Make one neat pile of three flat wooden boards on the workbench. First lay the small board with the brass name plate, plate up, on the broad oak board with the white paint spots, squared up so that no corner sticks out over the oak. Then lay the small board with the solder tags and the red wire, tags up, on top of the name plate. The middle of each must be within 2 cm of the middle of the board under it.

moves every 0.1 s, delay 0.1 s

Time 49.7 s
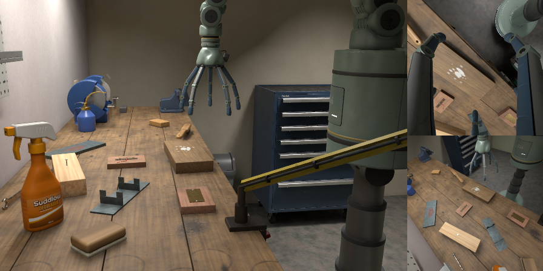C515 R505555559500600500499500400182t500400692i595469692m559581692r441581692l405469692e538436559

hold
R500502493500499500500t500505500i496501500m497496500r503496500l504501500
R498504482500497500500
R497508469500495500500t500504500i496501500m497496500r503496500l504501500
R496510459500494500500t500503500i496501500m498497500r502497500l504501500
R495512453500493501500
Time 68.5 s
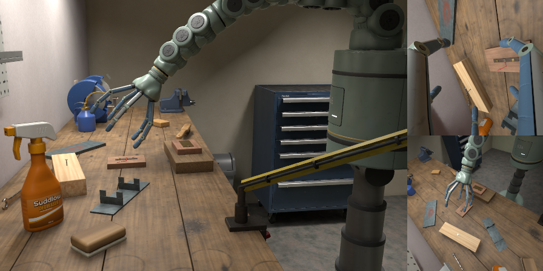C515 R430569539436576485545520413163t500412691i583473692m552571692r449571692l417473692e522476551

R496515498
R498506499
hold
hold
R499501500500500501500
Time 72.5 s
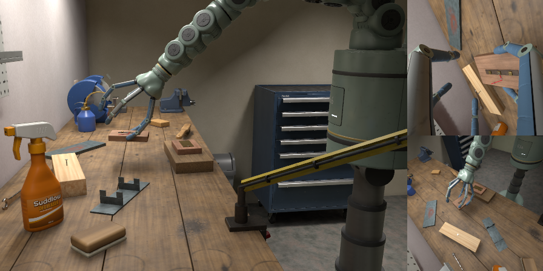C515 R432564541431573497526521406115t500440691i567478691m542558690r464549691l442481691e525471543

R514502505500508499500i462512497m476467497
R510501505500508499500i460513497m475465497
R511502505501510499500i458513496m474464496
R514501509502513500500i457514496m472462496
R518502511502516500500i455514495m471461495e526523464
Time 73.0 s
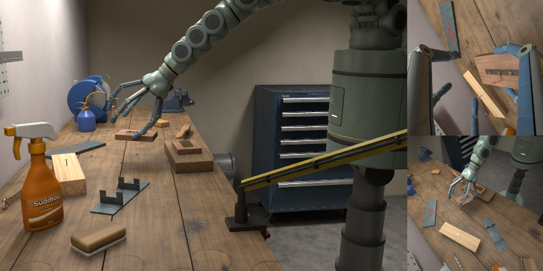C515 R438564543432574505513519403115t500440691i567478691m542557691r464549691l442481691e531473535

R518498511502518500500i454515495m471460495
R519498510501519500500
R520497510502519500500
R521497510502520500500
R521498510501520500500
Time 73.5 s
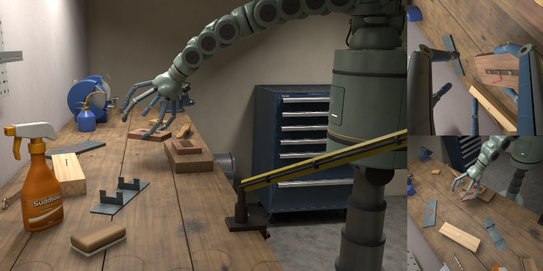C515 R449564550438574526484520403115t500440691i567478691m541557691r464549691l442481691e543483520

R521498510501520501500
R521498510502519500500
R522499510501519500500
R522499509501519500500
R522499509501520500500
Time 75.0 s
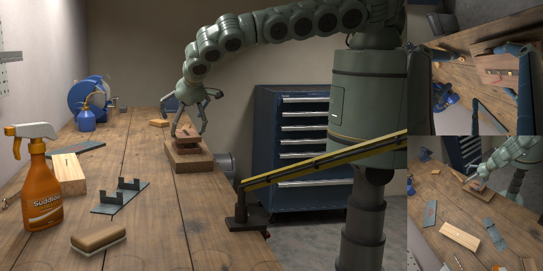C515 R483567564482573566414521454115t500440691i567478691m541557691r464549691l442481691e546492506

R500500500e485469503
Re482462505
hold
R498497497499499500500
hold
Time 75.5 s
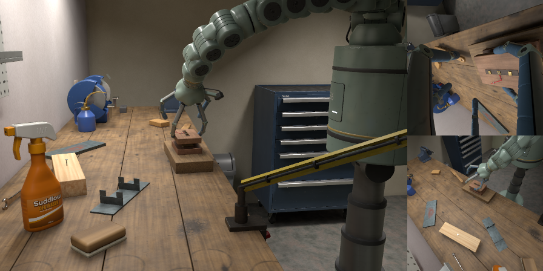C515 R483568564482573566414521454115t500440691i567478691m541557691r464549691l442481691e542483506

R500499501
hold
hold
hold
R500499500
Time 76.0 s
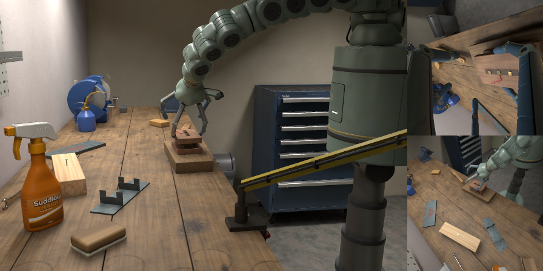C515 R483567564483573566414521454115t500440691i567478691m541557691r464549691l442481691e541483506

hold
hold
hold
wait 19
R500505500500501500500
R500511500500502500500
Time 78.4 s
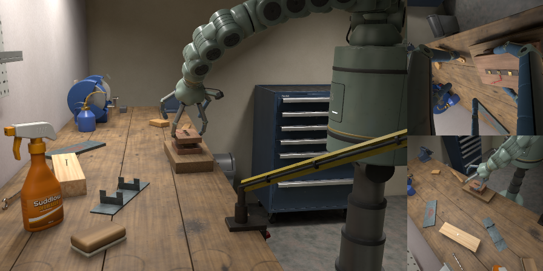C515 R483567564483573566414521454115t500440691i567478691m541557691r464549691l442481691e541483506

R500511500
R500507500t500493500i459513497m475465497r496505500l494498500
R501503499499500500500t500488500i464512499m478470499r493510500l489496500e496494502
Rt500484500i470510501m482475501r490513500l485495500
R500500500t500486500i475508502m485479502r491512500l486495500
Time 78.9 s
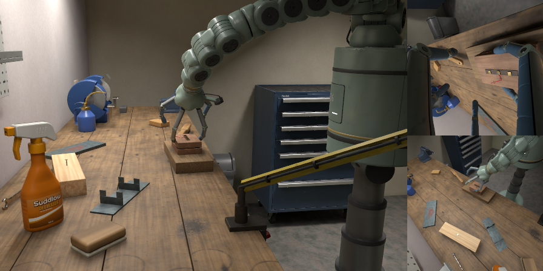C515 R483571564484573566413521456127t500430691i567478691m541557691r459556691l434479691e540486507

Rt500491500i476508502m486480502
Ri478507502m487482502
Ri480507502m488484502
Ri482506501m489485502
Ri484505501m491487501
Ri485505501m492489501
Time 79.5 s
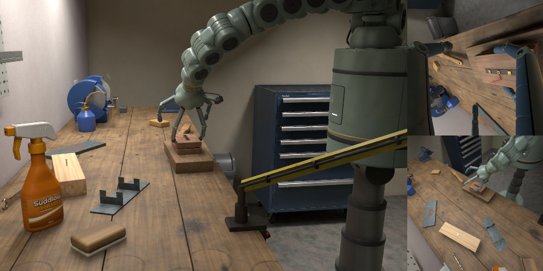C515 R483571564484574566413521456144t500418691i568478693m542558693r452566691l423475691e539484507

Ri487504500m493490500
Ri489504500m494492500
Ri491503500m495494500
Ri493502500m496495500
Ri494502500m497497500
Ri496501500m499498500
Ri498501500m500499500
Ri499500500m500501500
Ri501500500m501502500
Ri502499500m502503500
Ri503499500m502503499
Ri504499499m502503499
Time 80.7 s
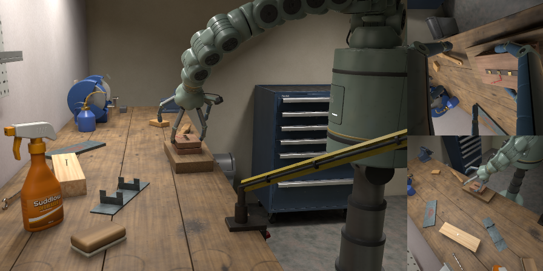C515 R483571564484573566413521456147t500418691i571477693m545562693r452566691l423475691e539485507

Ri505498499m503503499
hold
Rt500499500i504499500m502503500r499501500l499500500
R500499500t500494500i508498500m505506500r496505500l494498500
R500498500
R500497500
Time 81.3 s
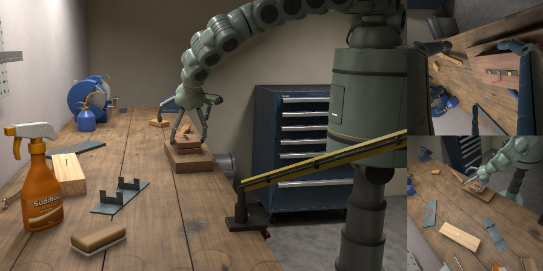C515 R483571564484573566413521456155t500416691i579474692m549568692r451568691l421474691e539485507

R500497500
R500497500
R500497500
hold
hold
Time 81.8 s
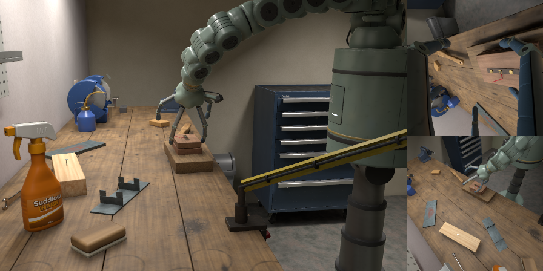C515 R483570564484573566413521456163t500412691i583473692m551571692r449571691l417473691e540484507

hold
hold
hold
R500501501
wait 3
R500492500
R500482500
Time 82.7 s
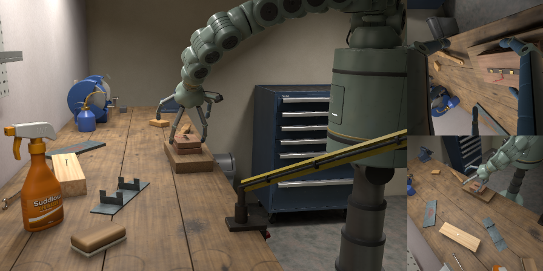C515 R483570565484573566413521456163t500412691i583473692m551571692r449571691l417473691e539484507

R500471500
R500464500
R500461500
R499462499
R500469500
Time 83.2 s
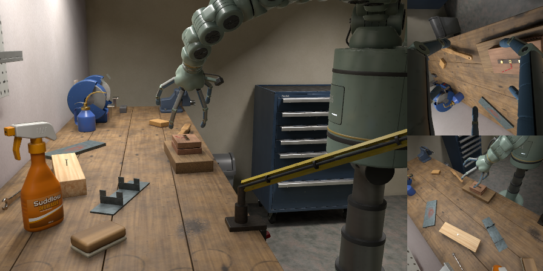C515 R483553564484574566413520455163t500412691i583473692m551571692r449571691l417473691e542469508

R500477500
R500488501
hold
hold
hold
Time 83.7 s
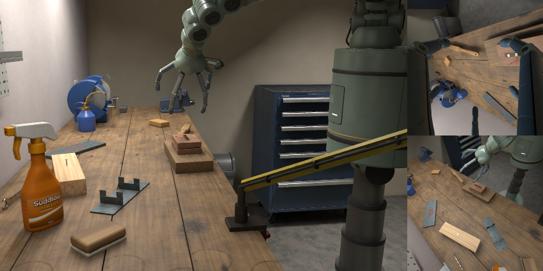C515 R483545565484574566413521456163t500412691i583473692m551571692r449571691l417473691e543464509

hold
hold
hold
hold
hold
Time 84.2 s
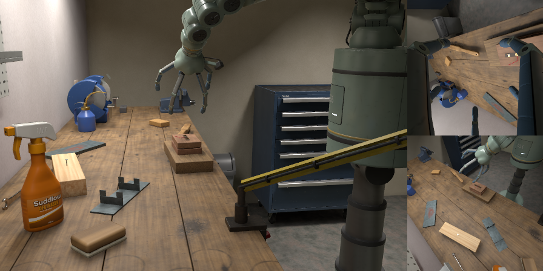C515 R483545565484573566413521456163t500412691i583473692m551571692r449571691l417473691e543465509

hold
hold
hold
hold
hold
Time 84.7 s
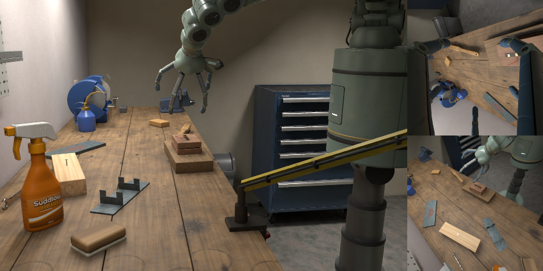C515 R483545565484573566413521456163t500412691i583473692m551571692r449571691l417473691e543465509

done
